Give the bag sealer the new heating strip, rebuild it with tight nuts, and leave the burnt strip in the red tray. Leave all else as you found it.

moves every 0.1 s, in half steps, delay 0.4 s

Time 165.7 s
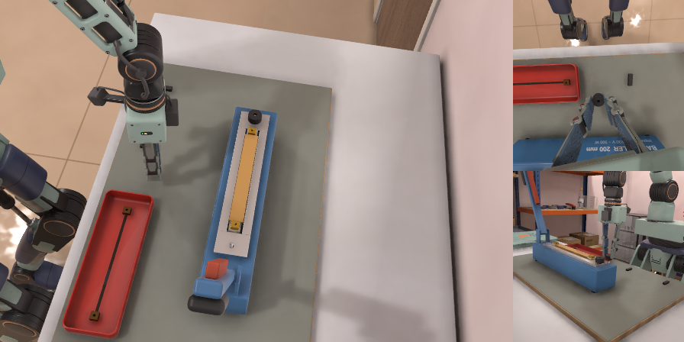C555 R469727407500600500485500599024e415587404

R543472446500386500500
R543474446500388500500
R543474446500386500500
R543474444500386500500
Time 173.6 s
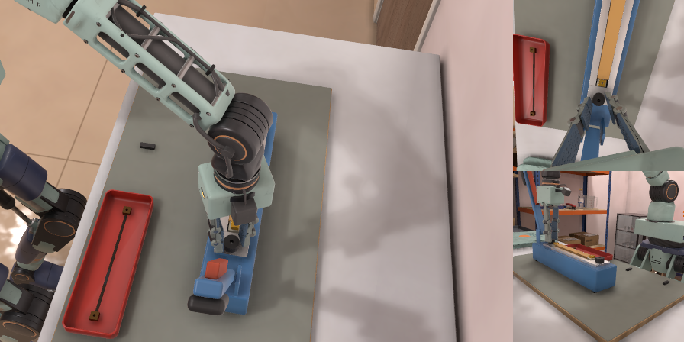C555 R504714364500600500592500540031e431603393

R500502500500388500500
R500500502500390500500e490508465
R500500500500388500500
R500500500500388500500
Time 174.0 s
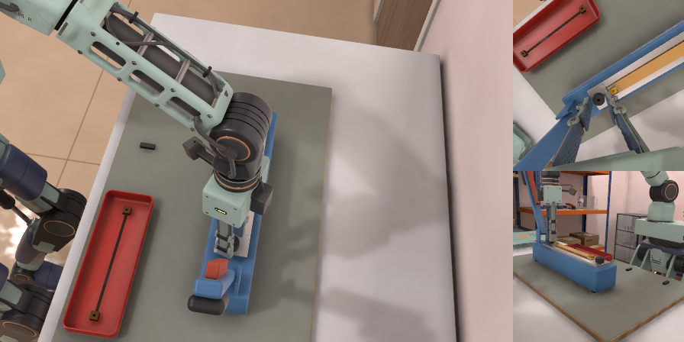C555 R504714364500600500532500595031e429603387

R500502500500388500500
R500502500500392500500
R500504500500390500500
R502504500500388500500
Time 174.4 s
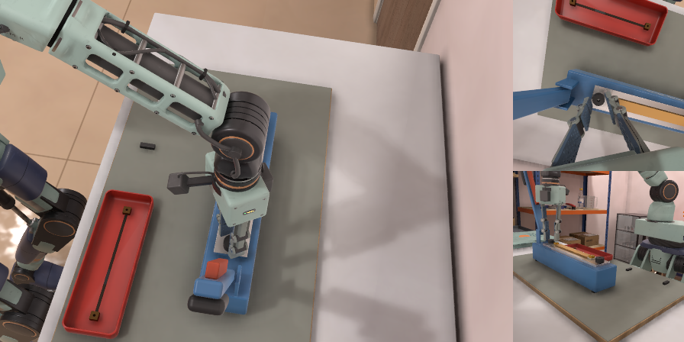C555 R504714364500600500451500587031e427604380

R500504500500390502500
R500504500500390502500
R500504500502388500500
R500504500502398500500
